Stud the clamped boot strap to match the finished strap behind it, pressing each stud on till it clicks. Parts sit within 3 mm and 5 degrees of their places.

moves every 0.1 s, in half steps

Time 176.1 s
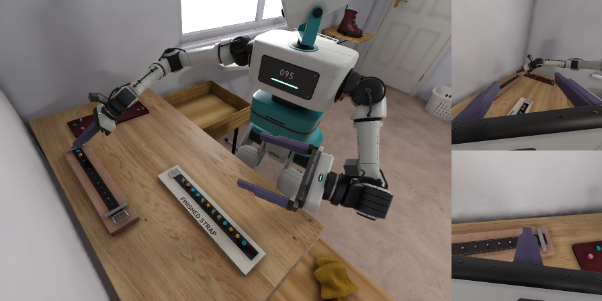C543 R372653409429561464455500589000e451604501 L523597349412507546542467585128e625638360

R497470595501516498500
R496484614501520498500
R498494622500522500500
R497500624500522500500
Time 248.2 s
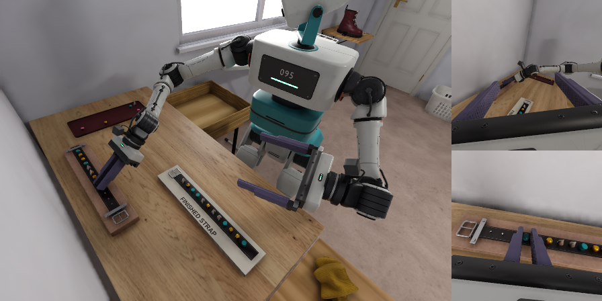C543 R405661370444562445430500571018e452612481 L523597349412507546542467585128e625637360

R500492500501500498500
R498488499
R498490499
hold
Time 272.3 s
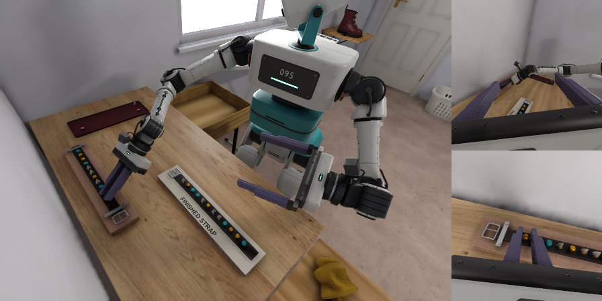C543 R415661359449562441424500566019e455615474 L523597349412507546542467585128e625637360

R500486500501500498500
hold
hold
R500500500500498500481
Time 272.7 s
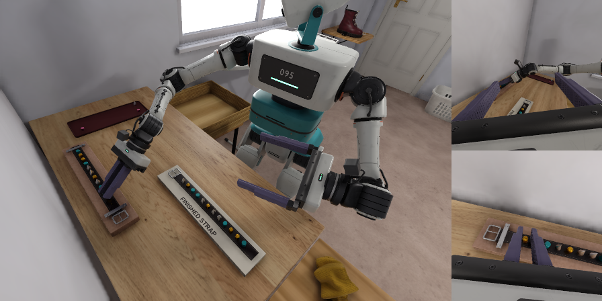C543 R415658359449563441424500566019e454614474 L523597349412507546542467585128e625637360

hold
hold
hold
hold
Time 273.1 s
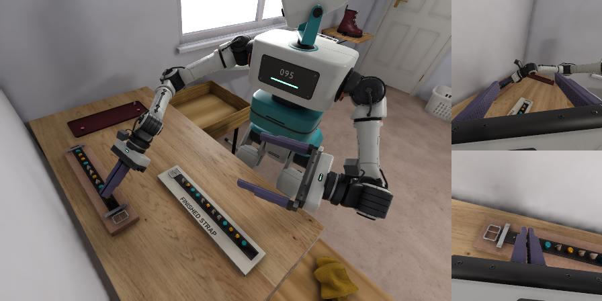C543 R415658359450563441424500565000e454614474 L523597349412507546542467585128e625637360

hold
hold
R500506500
R501516503503502499500
R502524504504502498500
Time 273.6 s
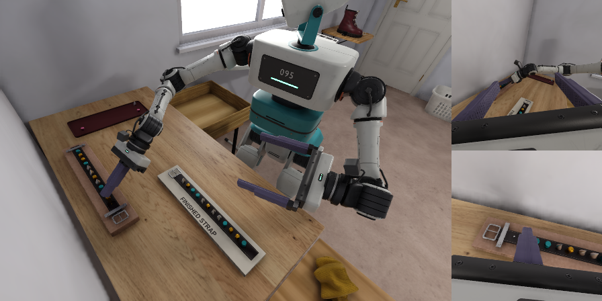C543 R415659359449563441424500565000e454615474 L523597349412507546542467585128e625637360

R501532506505500496500
R502540508506500494500
R502550511509502494500
R507552512
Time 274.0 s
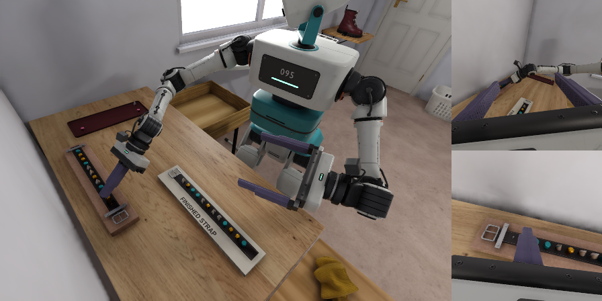C543 R414660359449563441424500566000e455615473 L523597349412507546542468585128e625637360

hold
hold
hold
R514552516511500490500
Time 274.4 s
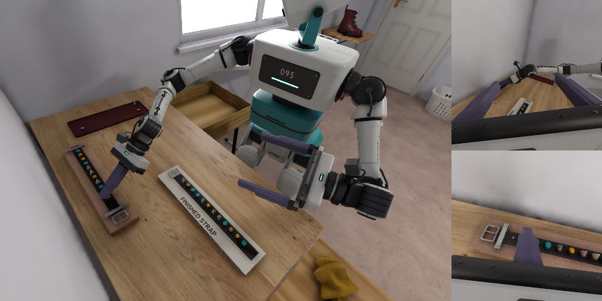C543 R414660359449562441425500566000e455615473 L523597349412507546542468585128e625638360

R518556521
R521560523
R523564524514502490500
hold
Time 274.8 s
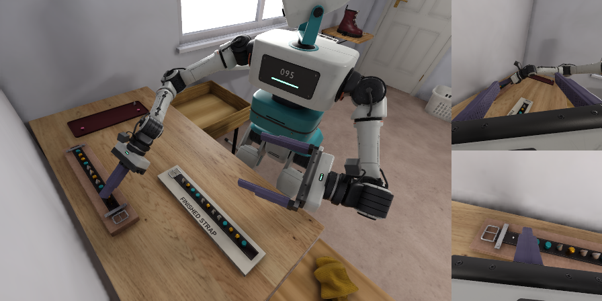C543 R414660359448561440425501566000e455616474 L523597349412507546542468585128e625637360

hold
R526570526517500487500
R529576528
R531580529519500486500
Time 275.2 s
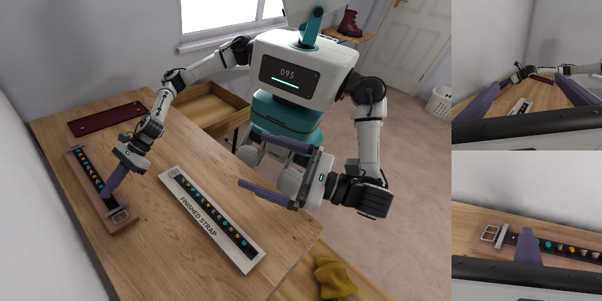C543 R414660359447561440425500566000e455616474 L523597349412507546542468585128e625637360

R535584531
R535586531
R535586531521498482500
hold
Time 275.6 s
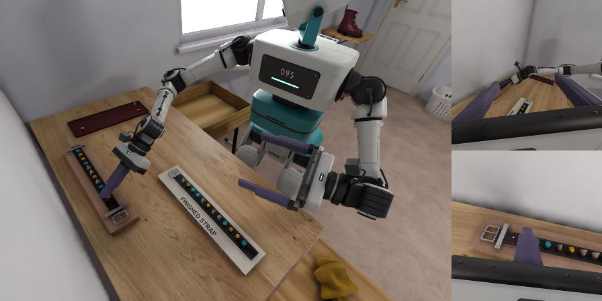C543 R414660359447560440425501566000e455616474 L523597349412507546542468585128e625637360

hold
R498504499500500500500
hold
hold
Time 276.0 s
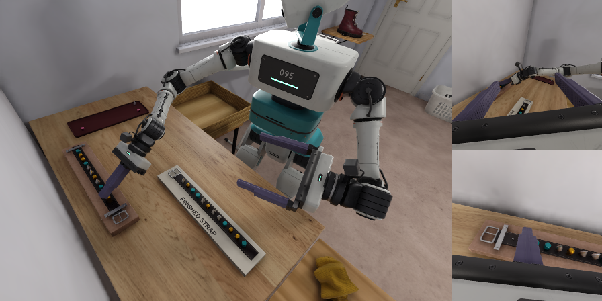C543 R414659359446558439425501566000e455617475 L523597349412507546542467585128e625638360

hold
hold
hold
L500502500
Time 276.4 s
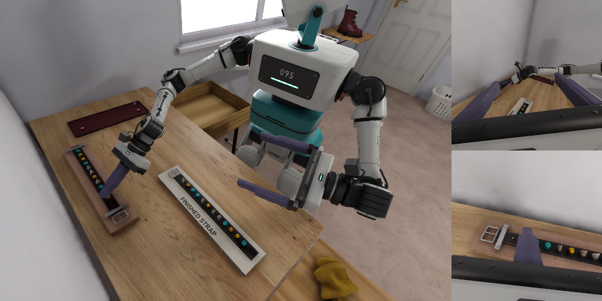C543 R414659359447559439425501566000e455616475 L523597349412507546542467585128e625637360

hold
R503500502504500498500
R505494503
R508496503507498497500
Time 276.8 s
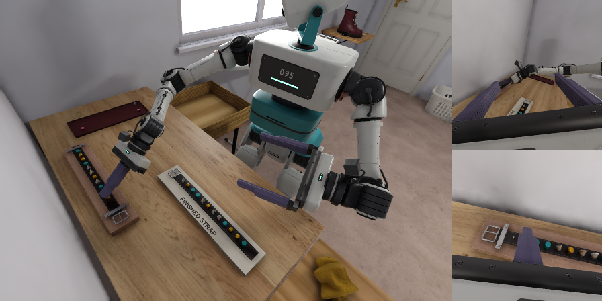C543 R414659359448561441425500566000e455615474 L523597349412507546542467585128e625637360

R508502503509498494500
R505512503506498494500
R504520505503500495500
R502532508505502496500
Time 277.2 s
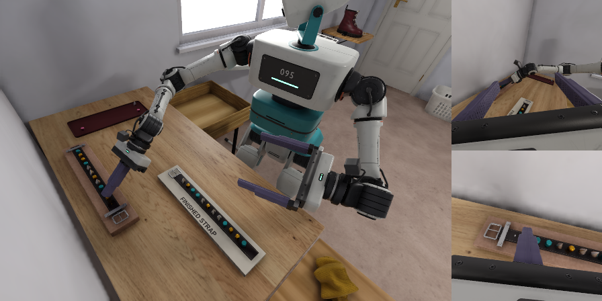C543 R416659360450564442424501565000e454614474 L523597349412507546542468585128e625637360

R499542509508502495500
R500550512
R500556512509500494500
R500558512
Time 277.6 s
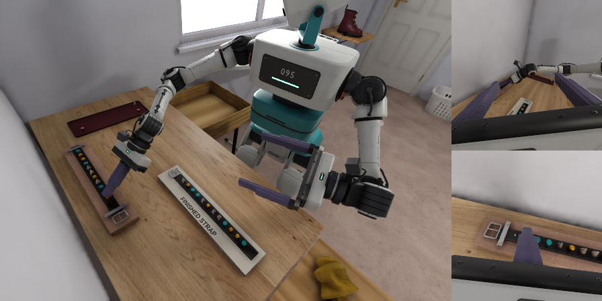C543 R416659360451564442424501565000e454614474 L524596349412507546542468585128e625637360

hold
hold
R500564512512502493500
R499568513513502491500
R499570513
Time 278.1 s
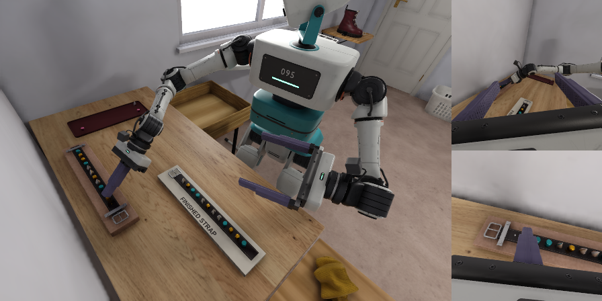C543 R416659360451564441424501565000e454614474 L524596349412507546542468585128e625638360

hold
hold
R500556512510502495500
R499544509508502495500
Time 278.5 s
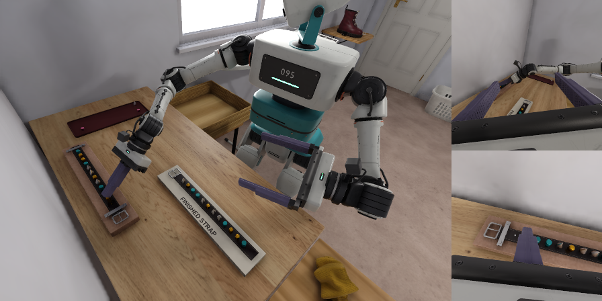C543 R416659360450564442424500565000e454614474 L524597349412507546542468585128e625638360

R498524503504500498500
R498504499503500499500
R498486499
R496470502
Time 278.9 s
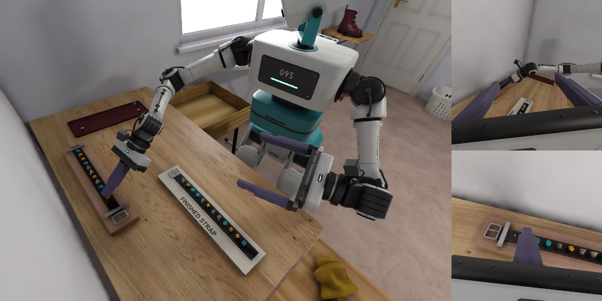C543 R415659360450565442424500565000e454614474 L523597349412507546542467585128e625638360

R488456530500506500500
R479458563500514500523
R471470591500520500500
R468484610500522500500
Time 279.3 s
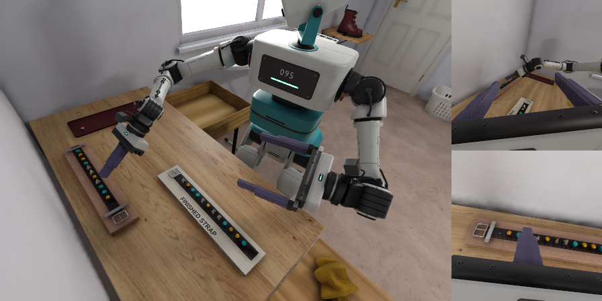C543 R410649375444564448432500573000e451610483 L523597349412507546542467585128e625637360

R467492619500524500500
R469498620500526500500
R470500621502526501500
R472500622503526499500
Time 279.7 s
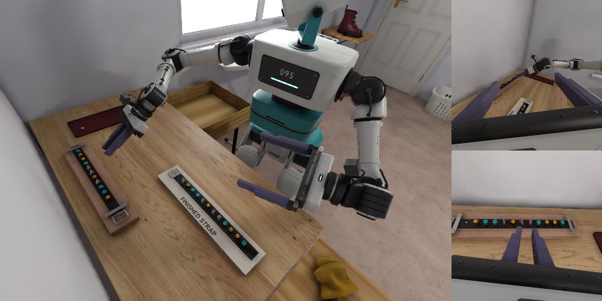C543 R404649399436564458445500584023e451604502 L523597349412507546542467585128e625637360

R474500623501524498500
R475500621500524500500
R477500623502526501500
R481500623503526499500
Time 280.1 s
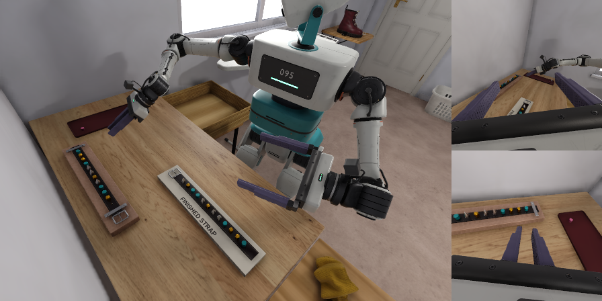C543 R399648426429564471462499593023e455594519 L523597349412507546542467585128e625637360

R483500624501524498500
R483500624500524500500
R485500623502526501500
R488500623503526499500
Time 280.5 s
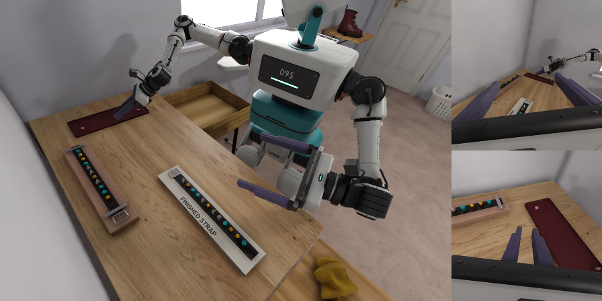C543 R395648457424564487483499598023e461578532 L523597349412507546542467585128e625638360

R490500624501524498500
R490500624500524500500
R492500625500524500500
R494504624501524498500e540454523
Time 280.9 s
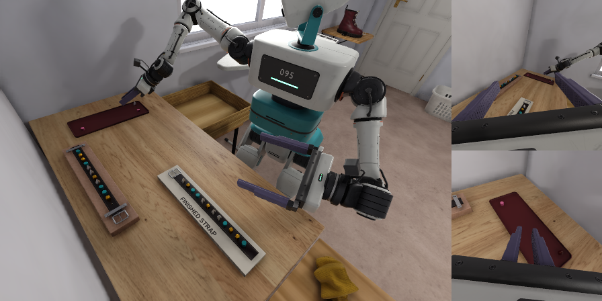C543 R393648485424565501501499600023e470563539 L523597349412507546542467585128e625638360

R497514624503524499500e533468519
R499526618502524501500e521478511
R500544597500520500500e507498507
R500560574501514498500
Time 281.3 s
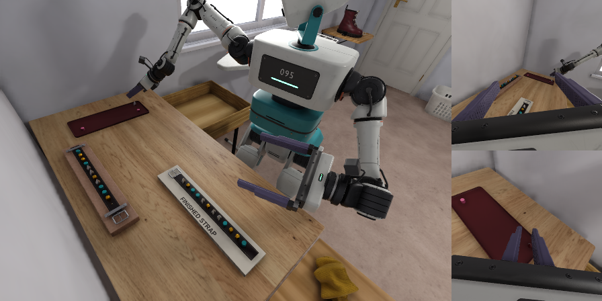C543 R392655509425565513517499599023e475558542 L523597349412507546542467585128e625637360

R501562539
R501552513
R502538501
R501526498
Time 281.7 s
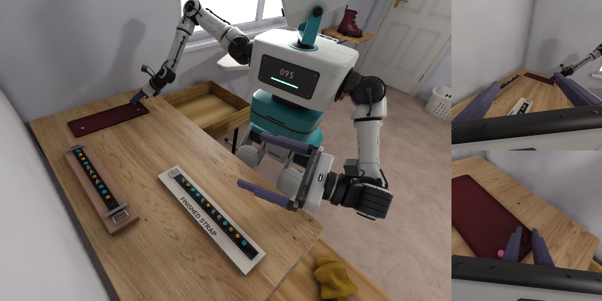C543 R392665512425565515518498598023e471564541 L523597349412507546542467585128e625637360

R501514498
hold
hold
R499506502499500502500
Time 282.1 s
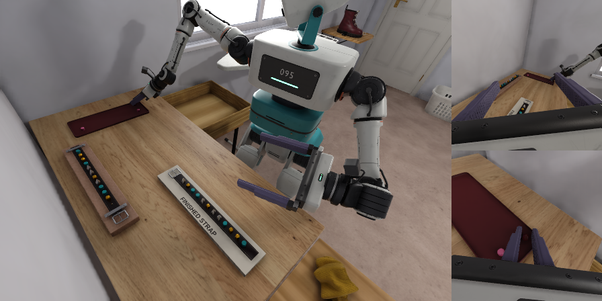C543 R392667512425565515518498598023e471565540 L523597349412507546542467585128e625637360

R499510502
hold
R498502499498502499500
hold
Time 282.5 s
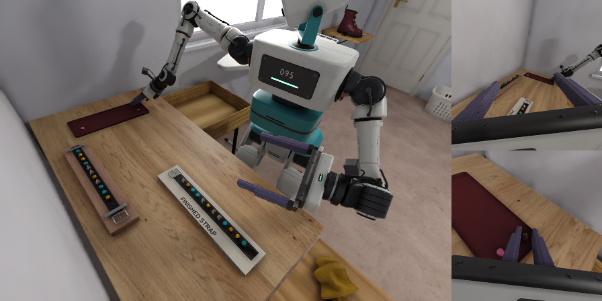C543 R392668512425565515519499598023e470566540 L523597349412507546542467585128e625637360

R501500498500500500500
hold
R500500500500500500477
hold
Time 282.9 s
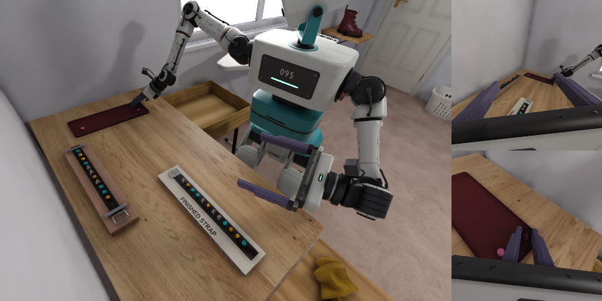C543 R392668512425565515519499598021e470566540 L523597349412507546542467585128e625637360

hold
hold
R500498500
R500482500
R499464497500498500500
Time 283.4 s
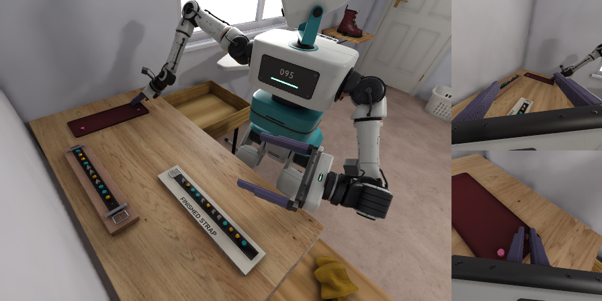C543 R392668512425565515519499598013e471565540 L523597349412507546542467585128e625637360

R500440481500496500500
R500424460500492500500
R499434423500486500500
R497454389500480500500e489512495
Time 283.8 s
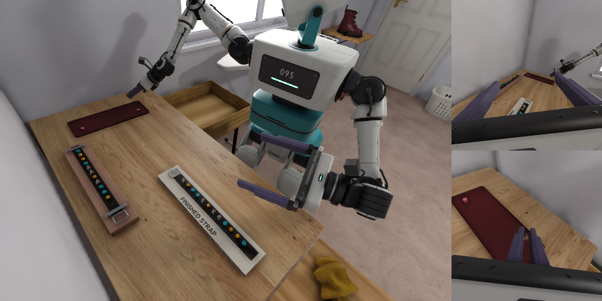C543 R392652503424565510512499599013e474558542 L523597349412507546542467585128e625637360

R498476373500478500500e473536490
R500488370499476502500
R505496368499474502500
R507498369500474500500
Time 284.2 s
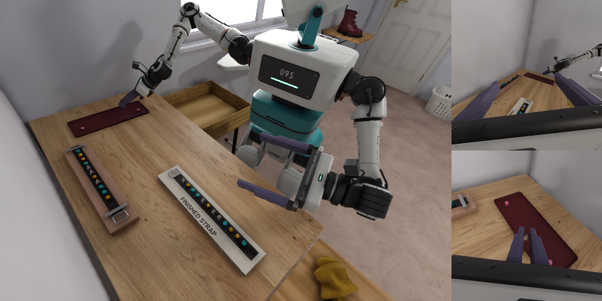C543 R392649478424565498497499600013e467568537 L523597349412507546542467585128e625638360

R507500369500474500500
R510500369497474501500
R514500369497474501500
R516500370500474500500
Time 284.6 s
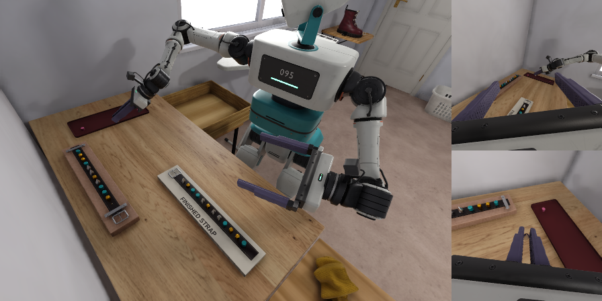C543 R395649445426565481475500597013e458584528 L523597349412507546542467585128e625637360

R519500370500474500500
R523502370499474502500
R525500371497474501500e479554425
R527500372498474499500
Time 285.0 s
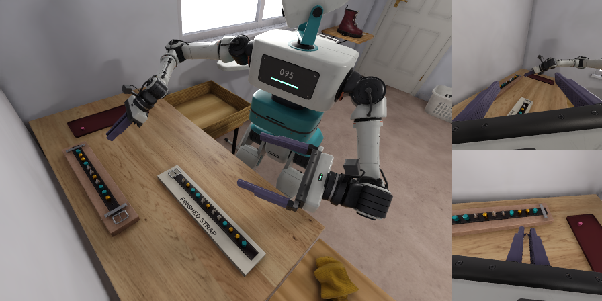C543 R400649419431565469459499591013e453600512 L523597349412507546542467585128e625638360

R529500372500474500500
R533500374499474502500
R534500375497474501500
R539500375498474499500
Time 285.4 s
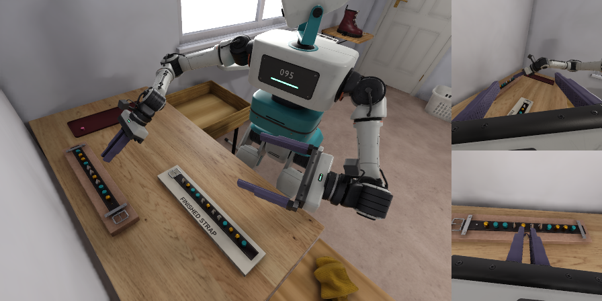C543 R407649387439565454440500580013e451608493 L523597349412507546542467585128e625638360

R542502375500472500500
R541506379500474500500
R540514393497476501500
R536522409497480501500
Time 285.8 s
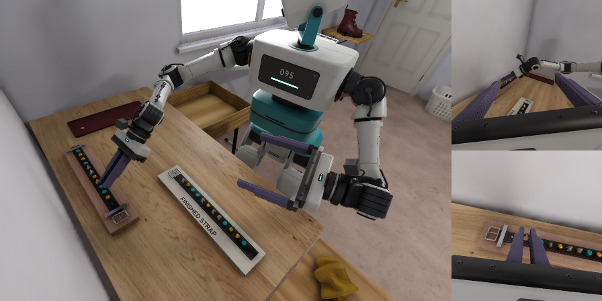C543 R417651361449565443425500566013e453612474 L523597349412507546542467585128e625638360

R523530446498488499500
R510530478
R502520497500498500500
hold
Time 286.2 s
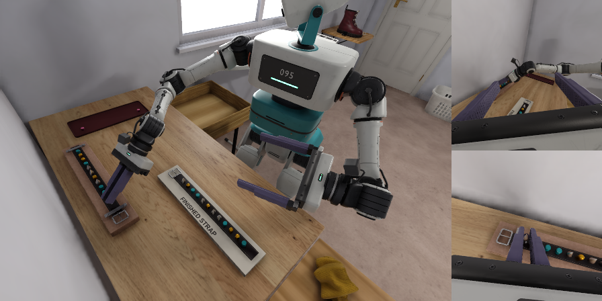C543 R420656353453565440421500562013e455614468 L523597349412507546542467585128e625638360

R499502502
hold
R499502502
R500508504
R498514506
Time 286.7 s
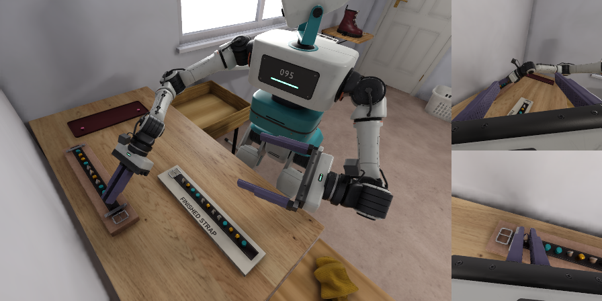C543 R420657354453565440421500562013e455614469 L523597349412507546542467585128e625638360

R498518506
R498520503
R500518500
R501514498
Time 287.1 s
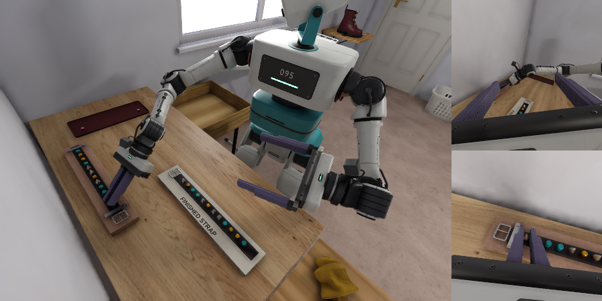C543 R419661354453565440421500562013e456616469 L523597349412507546542467585128e625638360

R500510500
R500510500
hold
hold
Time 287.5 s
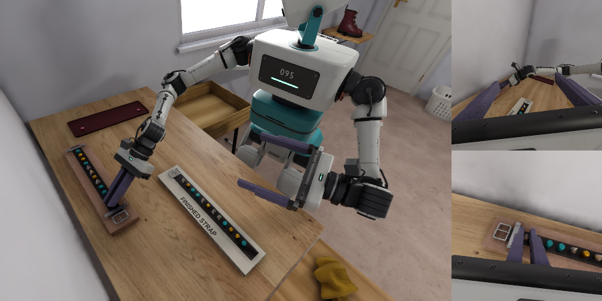C543 R419662354453564440421500562013e456616469 L523597349412507546542467585128e625637360

R500502500500500500500
hold
hold
hold
R500500500
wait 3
R500500500500500500510
R500500500500500500505
hold
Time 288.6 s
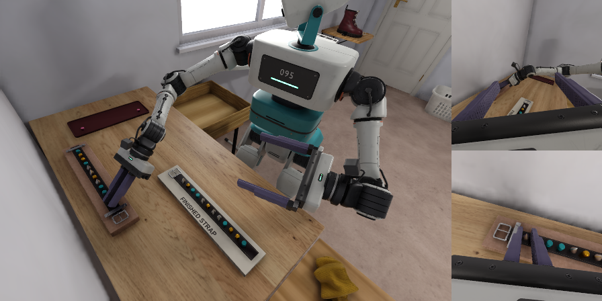C543 R420662354453564440421500562019e456616470 L523597349412507546542467585128e625638360

hold
hold
hold
hold
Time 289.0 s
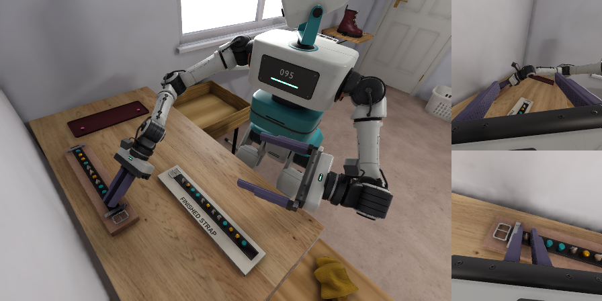C543 R419662354453564440421500562018e456616470 L523597349412507546542467585128e625638360

R500502500505500496500
R500504500511500490500
R500500500519500486500
R500494500523500482500
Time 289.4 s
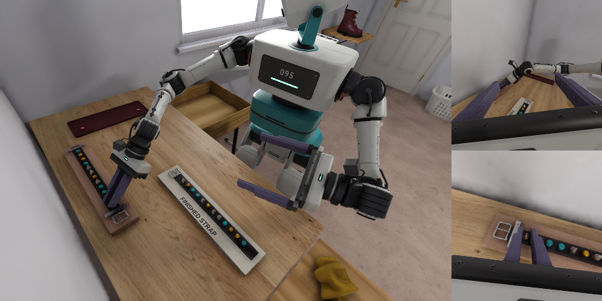C543 R419662354458574447421500562018e456613466 L523597349412507546542467585128e625638360

R500490500526500481500
R500490500527500479500
R502490501526500478500
R502490501526500478500
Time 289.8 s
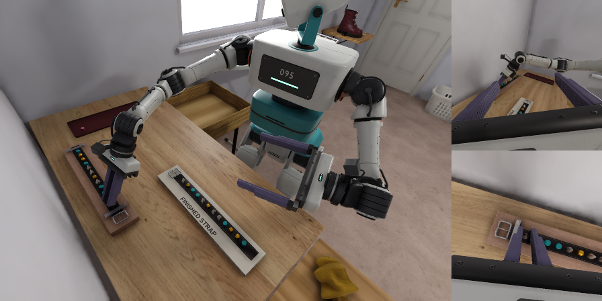C543 R419660354472589464421500562018e457605453 L523597349412507546542467585128e625638360

R502492501523500482500
R502492501519500486500
R499496502513500491500
hold
